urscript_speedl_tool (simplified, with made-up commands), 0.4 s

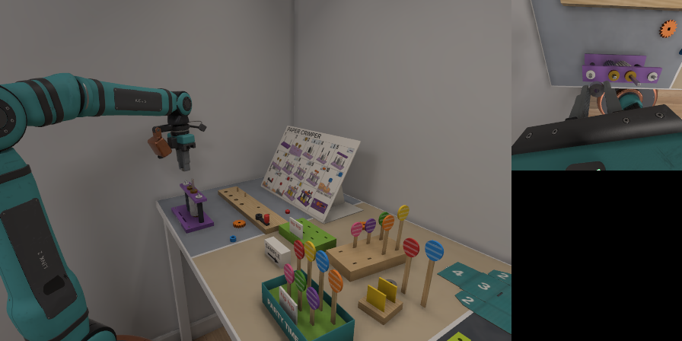R -271 303 1010, 1 100 0, 70 -1 -72, 26. Base. Camera 1281, -1 31 95, 100 4 0

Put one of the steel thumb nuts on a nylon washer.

speedl(in_tool([0.007, -0.013, 0.042, 0.01, 0.00, -0.08]), a=5)
rq_move(216)
set_base([0.000, 0.000, 0.000])
